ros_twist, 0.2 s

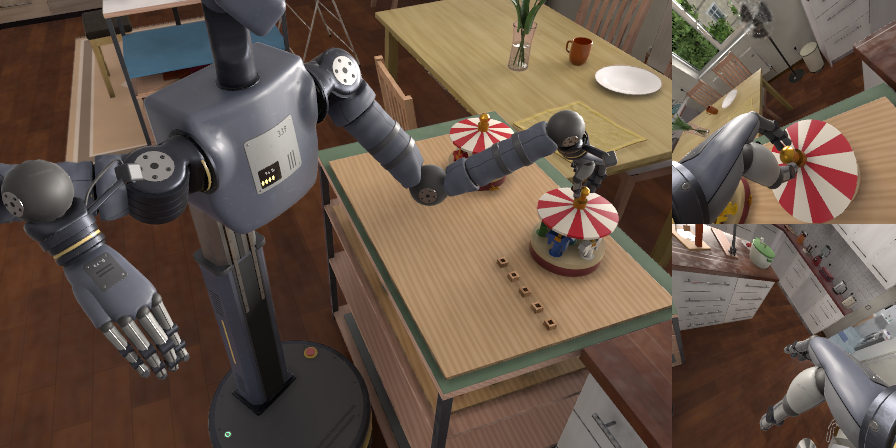R 304 -409 1329, 0 0 -100, 100 0 0, 96, tips 15 -12 123, 21 106 124, 4 106 125, -13 107 122, -28 104 102. L 551 541 1076, 1 0 -100, -32 -95 0, 27, tips 16 -26 124, 23 -67 125, 6 -67 125, -10 -41 59, -22 -40 54. Base. Camera 796 -569 1903, -51 54 -67, 76 65 -5

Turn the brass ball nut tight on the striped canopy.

right_twist: {linear: {x: 0.000, y: 0.000, z: 0.000}, angular: {x: 0.00, y: 0.00, z: 0.00}}
right_gripper: {position: 0.096}
right_thumb: {thumb_x: 0.000, thumb_y: 0.000, thumb_z: 0.000}
right_index: {index_x: 0.000, index_y: 0.000, index_z: 0.000}
right_middle: {middle_x: 0.000, middle_y: 0.000, middle_z: 0.000}
right_ring: {ring_x: 0.000, ring_y: 0.000, ring_z: 0.000}
right_little: {little_x: 0.000, little_y: 0.000, little_z: 0.000}
left_twist: {linear: {x: -0.002, y: -0.001, z: -0.001}, angular: {x: -0.03, y: 0.01, z: 2.07}}
left_gripper: {position: 0.027}
left_thumb: {thumb_x: 0.000, thumb_y: 0.000, thumb_z: 0.000}
left_index: {index_x: 0.001, index_y: -0.006, index_z: -0.001}
left_middle: {middle_x: 0.000, middle_y: 0.000, middle_z: 0.000}
left_ring: {ring_x: 0.000, ring_y: 0.002, ring_z: 0.013}
left_little: {little_x: 0.000, little_y: 0.000, little_z: 0.000}
cmd_vel: {linear: {x: 0.000, y: 0.000}, angular: {z: 0.00}}
